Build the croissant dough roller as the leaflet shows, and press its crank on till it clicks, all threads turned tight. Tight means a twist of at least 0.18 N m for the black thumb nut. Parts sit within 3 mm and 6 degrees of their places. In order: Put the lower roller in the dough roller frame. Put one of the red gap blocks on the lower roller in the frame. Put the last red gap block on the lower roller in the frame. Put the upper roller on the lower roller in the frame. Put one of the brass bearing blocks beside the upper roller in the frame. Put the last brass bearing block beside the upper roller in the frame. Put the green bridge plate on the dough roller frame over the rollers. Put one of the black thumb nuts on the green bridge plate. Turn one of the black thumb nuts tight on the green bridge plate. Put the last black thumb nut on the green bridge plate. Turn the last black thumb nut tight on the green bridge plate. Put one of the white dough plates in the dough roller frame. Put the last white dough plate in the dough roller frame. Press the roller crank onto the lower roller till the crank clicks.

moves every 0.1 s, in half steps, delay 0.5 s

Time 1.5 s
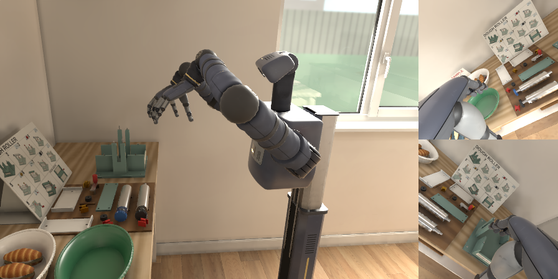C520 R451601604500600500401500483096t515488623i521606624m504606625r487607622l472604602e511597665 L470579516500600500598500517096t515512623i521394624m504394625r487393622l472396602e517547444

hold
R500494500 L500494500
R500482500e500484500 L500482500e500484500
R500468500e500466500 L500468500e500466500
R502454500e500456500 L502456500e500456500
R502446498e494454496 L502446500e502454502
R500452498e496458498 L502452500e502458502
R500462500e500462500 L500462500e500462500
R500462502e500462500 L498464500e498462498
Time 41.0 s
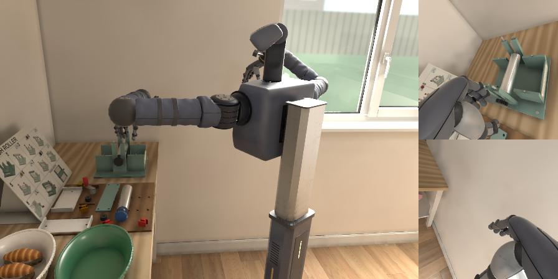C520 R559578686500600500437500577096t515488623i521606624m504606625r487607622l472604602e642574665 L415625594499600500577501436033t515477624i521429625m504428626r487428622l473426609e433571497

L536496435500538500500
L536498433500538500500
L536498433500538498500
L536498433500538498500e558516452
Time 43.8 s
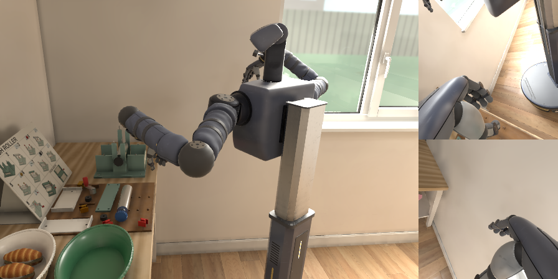C520 R559578686500600500436500577096t515488623i521606624m504606625r487607622l472604602e641574666 L456623517500600500442500419034t515478624i521429625m504428626r487428622l473426609e492584444

B546503562
B539502553
B530501541
R509498497 B519501525
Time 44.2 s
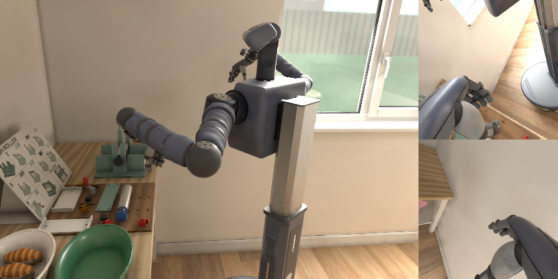C520 R530578694500600500426500568096t515488623i521606624m504606625r487607622l472604602e609574688 L452623512500600500454500411034t515478624i521429625m504428626r487428622l473426609e498584445

L506498499
R511498498 L506498501
L506498499
hold
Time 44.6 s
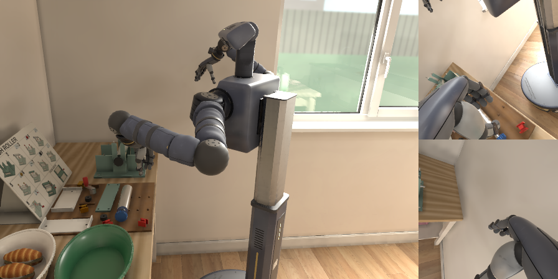C520 R489578699500600500415500553096t515488623i521606624m504606625r487607622l472604602e573574705 L445623506500600500470500405034t515478624i521429625m504428626r487428622l473426609e503584447

hold
hold
hold
hold
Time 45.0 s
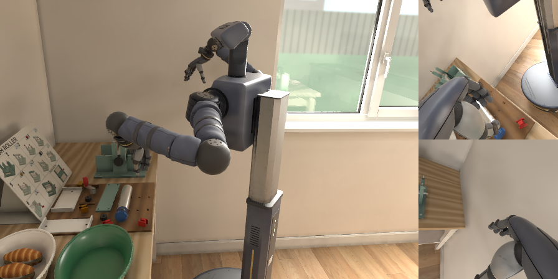C520 R484578699500600500414500551096t515488623i521606624m504606625r487607622l472604602e569574707 L445623505500600500473500404034t515478624i521429625m504428626r487428622l473426609e503584447

hold
hold
L498528502
L498558502
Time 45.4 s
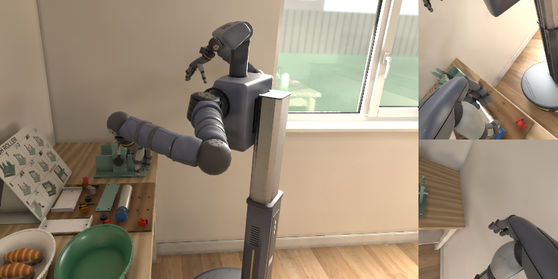C520 R484578699500600500414500551096t515488623i521606624m504606625r487607622l472604602e569574707 L444623505500600500473500404034t515478624i521429625m504428626r487428622l473426609e503584447

L500582500
L500596500e498510502
L500604500e494514501
L500600502e487516501
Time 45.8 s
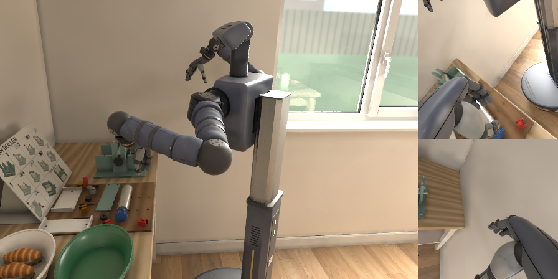C520 R484578699500600500414500551096t515488623i521606624m504606625r487607622l472604602e569574707 L445623505500600500473500404034t515478624i521429625m504428626r487428622l473426609e503584447

L500580502
L500556502
L500530500
hold
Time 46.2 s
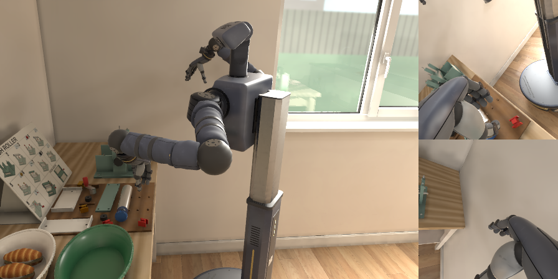C520 R484578699500600500414500551096t515488623i521606624m504606625r487607622l472604602e569574707 L444640505501600500473500404034t515478624i521429625m504428626r487428622l473426609e503585448

hold
hold
hold
hold
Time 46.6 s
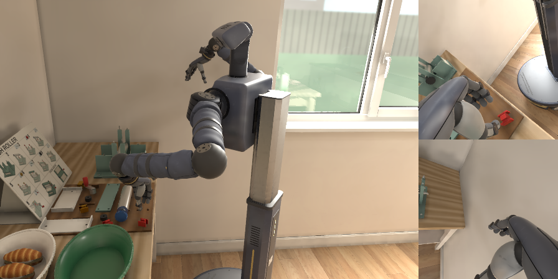C520 R484578699500600500414500551096t515488623i521606624m504606625r487607622l472604602e569574707 L444658505500600500473500404034t515478624i521429625m504428626r487428622l473426609e500587448

hold
L500500502
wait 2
L498498500
hold
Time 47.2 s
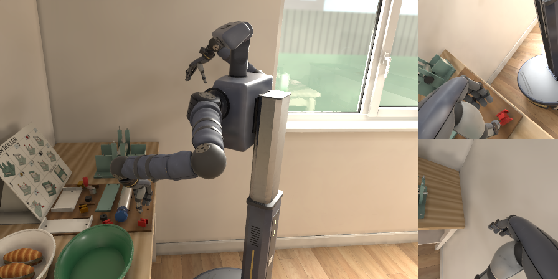C520 R484578699500600500414500551096t515488623i521606624m504606625r487607622l472604602e569574707 L444659505500600500473500404034t515478624i521429625m504428626r487428622l473426609e500587448

L500510500
L500530500
L500544500
L498550500e487514501
L498546498t500496500i500504500m500506499r500505500l500504500
